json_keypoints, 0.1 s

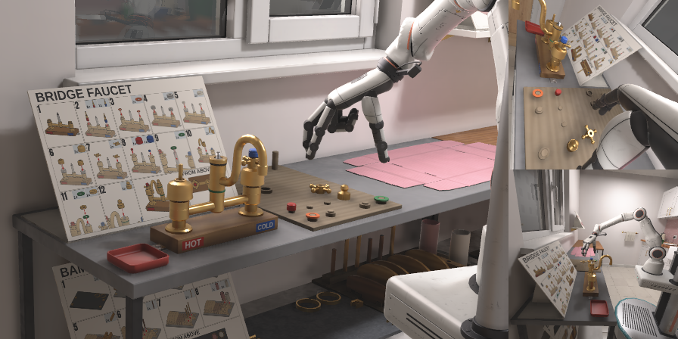R 664 -6 115, -1 1 -100, 45 89 0, 136, tips 22 -15 175, 34 148 177, 9 146 178, -14 57 94, -30 56 85. Base. Camera -927 921 559, 88 -39 -26, -39 -92 4
{"arm": {"points": [664.9, -7.2, 234.7, 629.0, -76.0, 114.4, 699.4, 63.5, 115.0], "thumb": [21.5, -14.9, 175.5], "index": [33.7, 148.1, 177.1], "middle": [8.9, 146.4, 177.9], "ring": [-14.0, 56.9, 94.2], "little": [-30.1, 55.7, 84.7]}, "base": [0.0, 0.0, 0.000]}

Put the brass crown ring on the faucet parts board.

{"arm": {"points": [664.8, -7.3, 235.3, 629.0, -76.2, 115.0, 699.4, 63.3, 115.6], "thumb": [21.5, -14.4, 175.9], "index": [34.1, 145.5, 177.4], "middle": [8.8, 147.0, 177.8], "little": [-30.6, 55.8, 84.0]}, "base": [-0.2, 0.0, 0.000]}
